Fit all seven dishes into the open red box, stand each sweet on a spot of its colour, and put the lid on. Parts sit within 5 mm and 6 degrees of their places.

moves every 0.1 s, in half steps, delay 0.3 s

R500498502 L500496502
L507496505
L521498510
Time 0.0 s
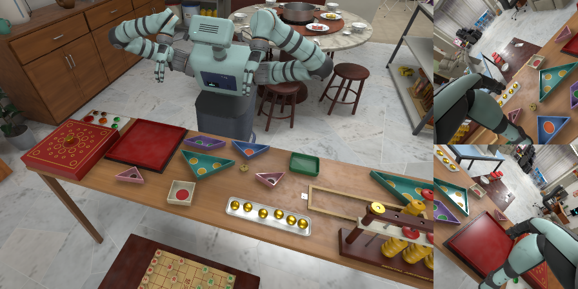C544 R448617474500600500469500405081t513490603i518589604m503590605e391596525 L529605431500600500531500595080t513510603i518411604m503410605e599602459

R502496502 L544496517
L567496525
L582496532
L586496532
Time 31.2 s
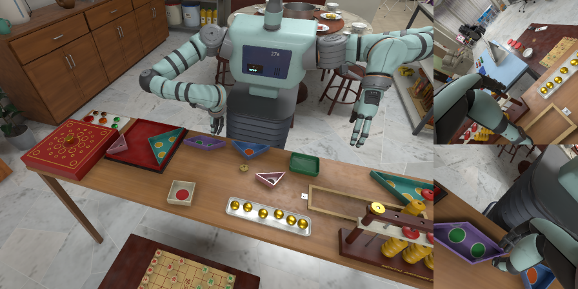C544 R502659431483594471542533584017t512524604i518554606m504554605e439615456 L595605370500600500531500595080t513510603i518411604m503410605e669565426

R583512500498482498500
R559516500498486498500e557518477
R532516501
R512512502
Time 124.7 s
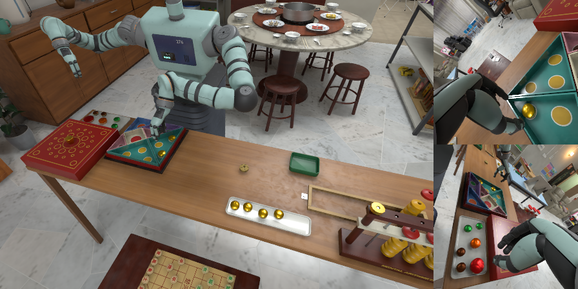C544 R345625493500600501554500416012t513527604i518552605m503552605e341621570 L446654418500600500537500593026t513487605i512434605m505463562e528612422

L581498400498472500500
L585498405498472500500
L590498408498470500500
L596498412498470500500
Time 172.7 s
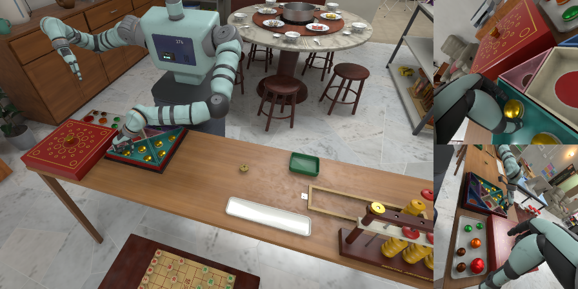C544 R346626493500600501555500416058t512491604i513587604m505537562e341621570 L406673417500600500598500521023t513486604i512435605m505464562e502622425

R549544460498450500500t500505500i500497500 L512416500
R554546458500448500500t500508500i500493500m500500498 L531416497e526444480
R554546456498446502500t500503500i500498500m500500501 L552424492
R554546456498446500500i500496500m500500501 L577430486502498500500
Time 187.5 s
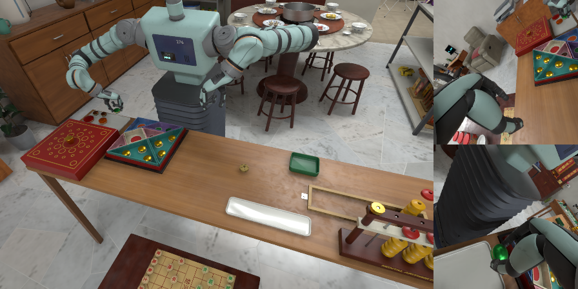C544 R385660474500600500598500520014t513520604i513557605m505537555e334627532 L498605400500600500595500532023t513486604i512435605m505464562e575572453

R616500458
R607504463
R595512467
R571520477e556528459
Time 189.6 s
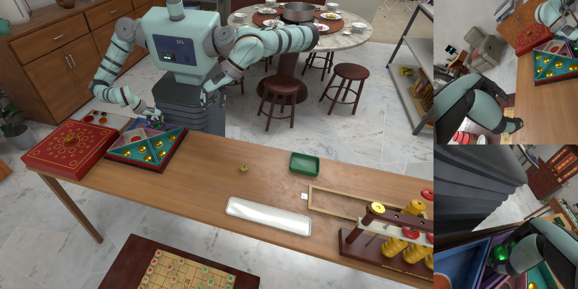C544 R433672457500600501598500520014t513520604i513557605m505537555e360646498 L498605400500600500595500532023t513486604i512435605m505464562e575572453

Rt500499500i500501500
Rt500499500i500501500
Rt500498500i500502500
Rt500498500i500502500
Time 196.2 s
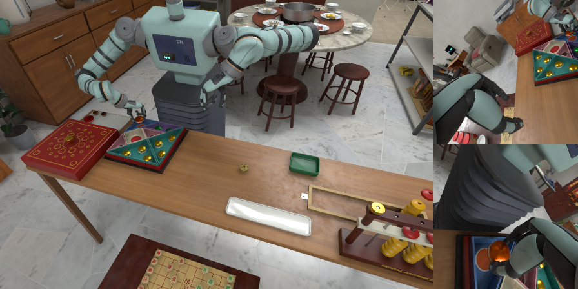C544 R411665463500600500589500545020t513517604i513562606m505537555e346635504 L498605400500600500595500532023t513486604i512435605m505464562e575572453

hold
R500502502
R500506500
R500512500
R498520502
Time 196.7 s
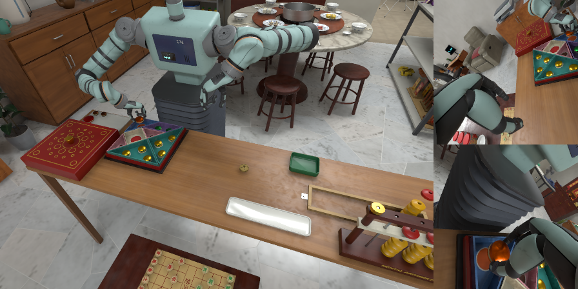C544 R411666463500600500589500545020t513517604i513562606m505537555e346635504 L498605400500600500595500532023t513486604i512435605m505464562e575572453

R498524502
R500524502
R500520502
R500512502t501505499i500495499
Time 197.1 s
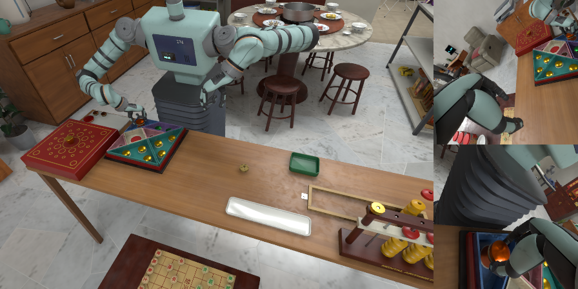C544 R411670463500600500590500545020t513517604i513562606m505537555e346636505 L498605400500600500595500532023t513486604i512435605m505464562e575572453

Rt500502500i500498500
Rt500499500i500501500
Rt500499500i500502500
R500496502t500498500i500502500
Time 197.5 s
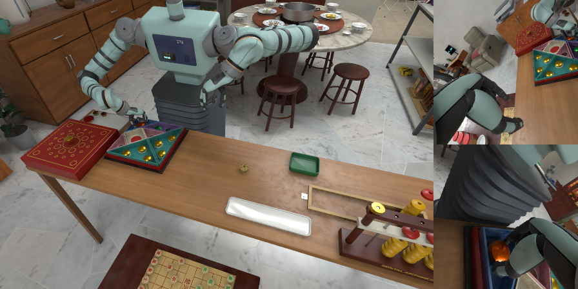C544 R411674463500600500589500545021t513517604i513562605m505537555e347638506 L498605400500600500595500532023t513486604i512435605m505464562e575572453

Rt500498500i500502500
Rt500496500i500503500
Rt500497500i500503500m500500502
Rm500499504
R500490502m500500505
R499480504t500498500i500502500m500500504
R499464504t500492500i500507500m500500503e499494492
R493452503
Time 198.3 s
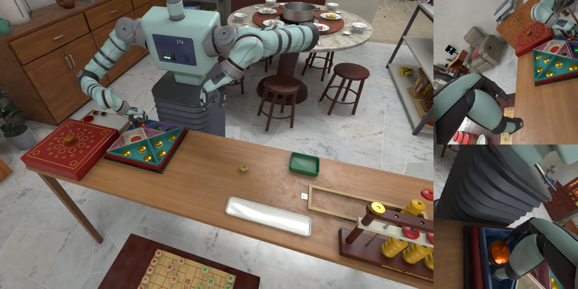C544 R411673463500600500589500545028t512512604i513567606m505537558e347638506 L498605400500600500595500532023t513486604i512435605m505464562e575572453

R479448507500498500500
R458450509500496500500m500500501
R434464517502492500500
R411480524502490500500
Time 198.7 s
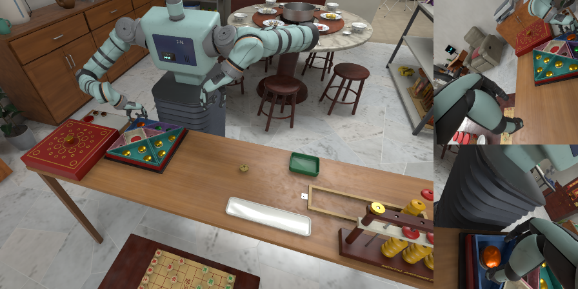C544 R410665463500600500589500545037t512505604i513573606m505537562e346636505 L498605400500600500595500532023t513486604i512435605m505464562e575572453

R394490525500488500500
R386496528500488500500
R384498529502488500500e467440555
R384498529502486502500e474442546
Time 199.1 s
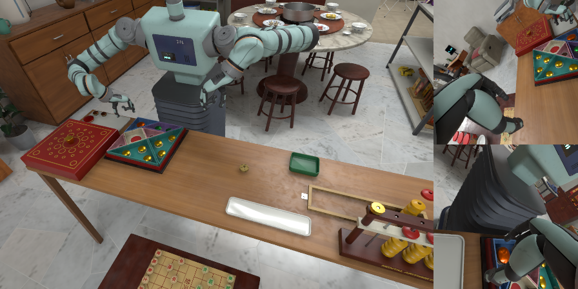C544 R394659467500600500586500550039t512504604i513574606m505537562e338627511 L498605400500600500595500532023t513486604i512435605m505464562e575572453

R384498529500486502500
R386500530500488502500
R392504527502488502500
R407512525502488502500
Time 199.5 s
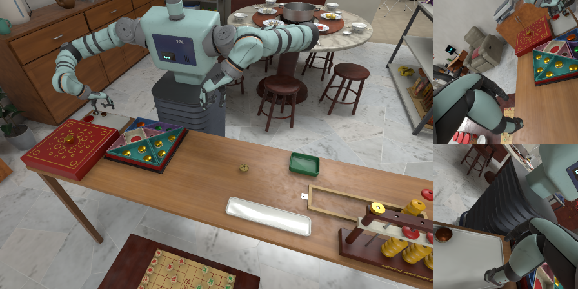C544 R368659472501600500581500558039t512504604i513574606m505537562e329613523 L498605400500600500595500532023t513486604i512435605m505464562e575572453

R430518519500492502500
R453522513500494502500
R474522508
R491516505
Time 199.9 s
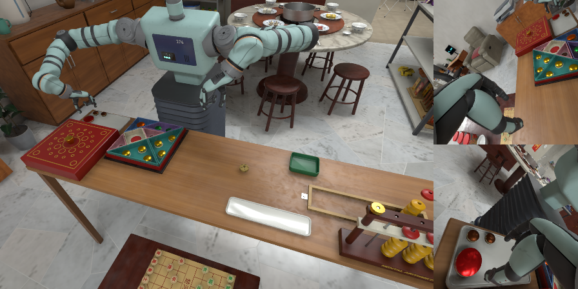C544 R347661477501600500576500565039t512504604i513574606m505537562e327602530 L498605400500600500595500532023t513486604i512435605m505464562e575572453

R500508502
hold
hold
hold
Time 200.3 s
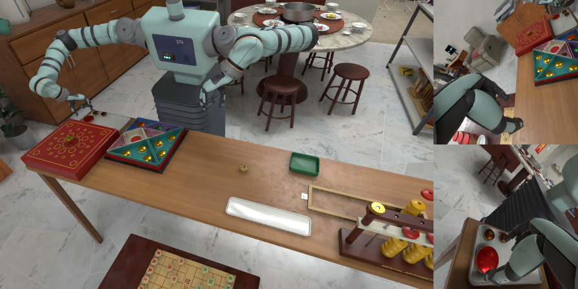C544 R342665478500600500575500566039t512504604i513574606m505537562e327602530 L498605400500600500595500532023t513486604i512435605m505464562e575572453

R504504501
R504512501
R506522501
R506528501
R504530503
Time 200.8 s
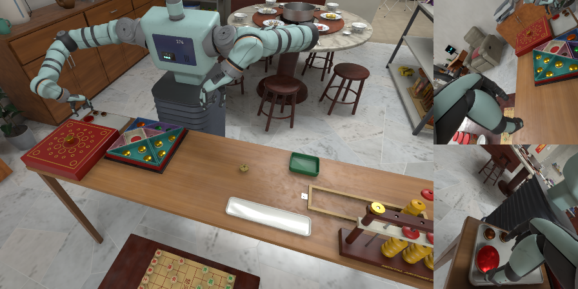C544 R342666478500600500575500566039t512504604i513574606m505537562e327602530 L498605400500600500595500532023t513486604i512435605m505464562e575572453

R502528502t500503500i500498500
R502520502t500505500i500496500
R502510502t500505500
R502504500t500504500i500496500
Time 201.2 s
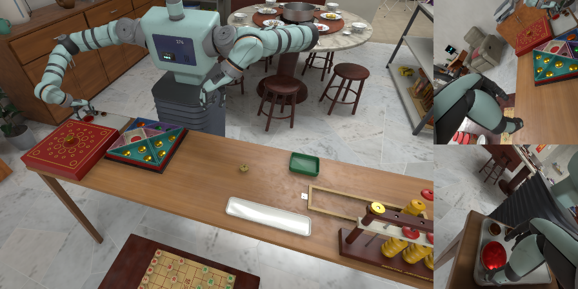C544 R343672478500600500575500566039t512504604i513574606m505537562e327606529 L498605400500600500595500532023t513486604i512435605m505464562e575572453

Rt500504500i500496500
Rt500504500i500496500
Rt500504500i500495500
Rt500502500i500498500
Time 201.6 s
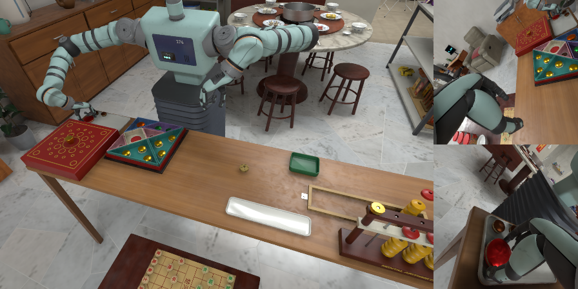C544 R343676478500600500575500566032t512509604i513569606m505537562e328608528 L498605400500600500595500532023t513486604i512435605m505464562e575572453

Rt501506500i501494500m500500498
R500496502i501495499m500500497
R500488502t501507499i501493499
R502478502m500500497
R502460502
R504446499m500500497
R520440491500496500500
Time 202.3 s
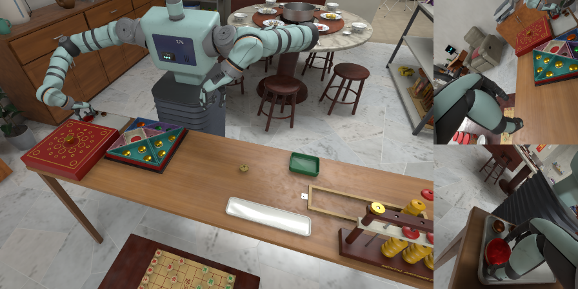C544 R343675478500600500575500566028t513511605i513567605m505537560e328608528 L498605400500600500595500532023t513486604i512435605m505464562e575572453

R537442482500492500500
R562456468500486498500t500506500m500500498
R582474455500482498500
R598486445500478500500
